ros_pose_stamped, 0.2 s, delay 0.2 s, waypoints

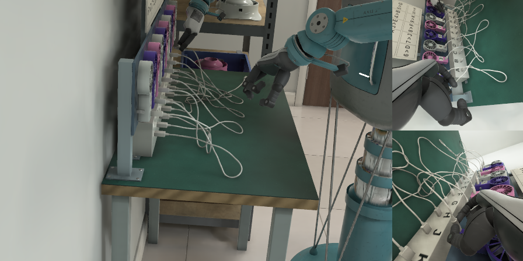R 488 -478 135, 44 -15 -88, 31 95 -1, 1, tips 18 35 107, 19 57 108, 7 45 61. L 498 191 201, 48 12 -87, -22 97 1, 18, tips 17 -24 106, 17 -70 108, 7 -44 75. Base. Camera 940 1234 605, -27 -88 -39, -96 27 6
right_pose: {position: {x: 0.4880, y: -0.4784, z: 0.1347}, orientation: {x: 0.151, y: 0.959, z: -0.040, w: 0.237}}
right_gripper: {position: 0.0008}
right_thumb: {thumb_x: 0.0182, thumb_y: 0.0352, thumb_z: 0.1069}
right_index: {index_x: 0.0187, index_y: 0.0568, index_z: 0.1079}
right_middle: {middle_x: 0.0065, middle_y: 0.0452, middle_z: 0.0615}
left_pose: {position: {x: 0.4980, y: 0.1911, z: 0.2007}, orientation: {x: -0.108, y: 0.960, z: 0.033, w: 0.255}}
left_gripper: {position: 0.0177}
left_thumb: {thumb_x: 0.0174, thumb_y: -0.0242, thumb_z: 0.1065}
left_index: {index_x: 0.0173, index_y: -0.0700, index_z: 0.1077}
left_middle: {middle_x: 0.0065, middle_y: -0.0438, middle_z: 0.0747}
base: {forward: 0.0000, left: 0.0000, turn_left: 0.000}

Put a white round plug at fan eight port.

right_pose: {position: {x: 0.4938, y: -0.4800, z: 0.1347}, orientation: {x: 0.151, y: 0.959, z: -0.040, w: 0.237}}
right_gripper: {position: 0.0000}
right_thumb: {thumb_x: 0.0192, thumb_y: 0.0465, thumb_z: 0.1001}
right_index: {index_x: 0.0208, index_y: 0.0459, index_z: 0.1010}
right_middle: {middle_x: 0.0065, middle_y: 0.0452, middle_z: 0.0618}
left_pose: {position: {x: 0.4983, y: 0.1918, z: 0.2002}, orientation: {x: -0.108, y: 0.960, z: 0.033, w: 0.255}}
left_gripper: {position: 0.0175}
left_thumb: {thumb_x: 0.0173, thumb_y: -0.0240, thumb_z: 0.1065}
left_index: {index_x: 0.0173, index_y: -0.0699, index_z: 0.1076}
left_middle: {middle_x: 0.0065, middle_y: -0.0438, middle_z: 0.0748}
